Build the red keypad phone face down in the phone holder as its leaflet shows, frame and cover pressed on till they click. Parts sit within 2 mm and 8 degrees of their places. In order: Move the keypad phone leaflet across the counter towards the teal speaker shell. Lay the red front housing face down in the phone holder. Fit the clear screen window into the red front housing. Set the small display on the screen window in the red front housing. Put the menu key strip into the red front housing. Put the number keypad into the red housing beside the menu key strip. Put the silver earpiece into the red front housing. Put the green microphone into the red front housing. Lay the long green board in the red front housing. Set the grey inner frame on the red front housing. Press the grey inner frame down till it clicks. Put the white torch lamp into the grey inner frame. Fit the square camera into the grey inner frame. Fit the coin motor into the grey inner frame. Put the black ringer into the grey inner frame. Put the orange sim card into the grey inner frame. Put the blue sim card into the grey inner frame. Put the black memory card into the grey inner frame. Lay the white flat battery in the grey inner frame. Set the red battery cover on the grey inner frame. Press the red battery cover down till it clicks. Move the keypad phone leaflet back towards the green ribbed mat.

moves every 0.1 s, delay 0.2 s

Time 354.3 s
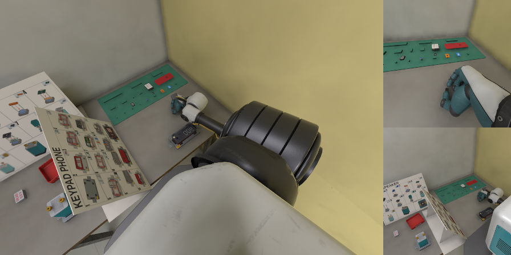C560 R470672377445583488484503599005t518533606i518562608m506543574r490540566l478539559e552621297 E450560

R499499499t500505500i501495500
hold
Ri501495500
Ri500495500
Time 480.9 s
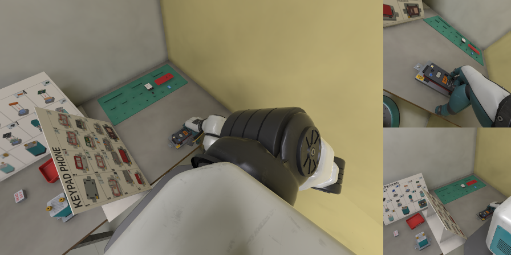C560 R497663333495600496438500578053t515500624i516593625m506544574r490540566l479540559e584603276 E450560

hold
hold
hold
hold
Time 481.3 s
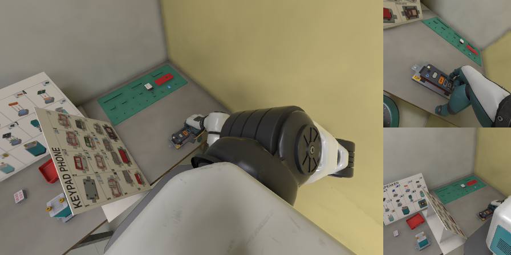C560 R498660334495600495437500578053t515500624i515593626m506544574r490540566l479540559e587598281 E450560

hold
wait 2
R498499499
hold
hold
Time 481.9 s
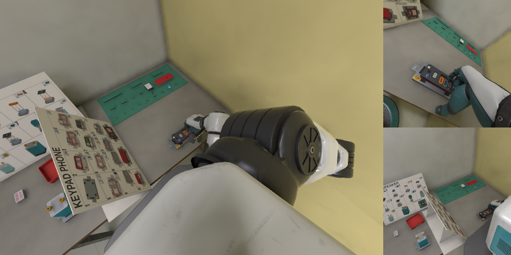C560 R498660334495600495437500578053t515500624i515593626m506544574r490540566l479540559e587598282 E450560

hold
B500500504
B500500517
B499500535
B499500551
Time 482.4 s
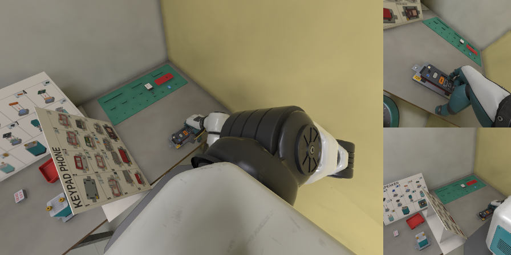C560 R498660334495600496437500578053t515500624i515593626m506544574r490540566l479540559e586598282 E450560

B499500562
B499501565
B499501562
B499500552
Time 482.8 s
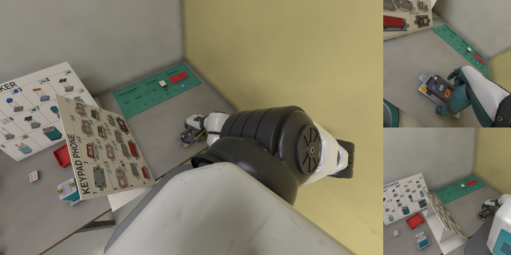C560 R498660334495600495437500578053t515500624i515593626m506544574r490540566l479540559e587598281 E450560

B499500537
B499500518
hold
hold
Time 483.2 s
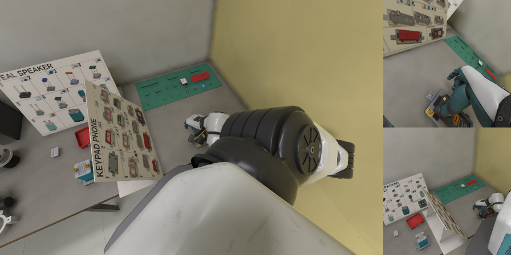C560 R498660333495600495437500578053t515500624i515593626m506544574r490540566l479540559e587598281 E450560

hold
hold
R501499512500508500500t500503500i500498500
R504499525501516501500t500507496i500491490
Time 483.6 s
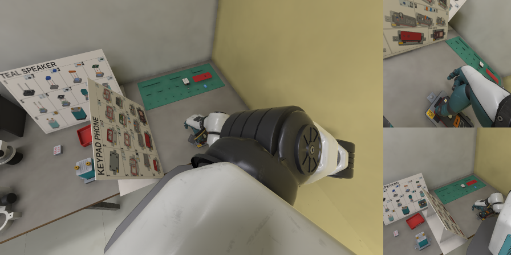C560 R498660333495600496437500578053t515500624i515593626m506544574r490540566l479540559e587598281 E450560

R506499535501523502500t500511489i500490488
R508500540501527502500t501512483i501489483
R508499543501529501500t501509486i502490490
R508499544501529501500t501511492i502490495
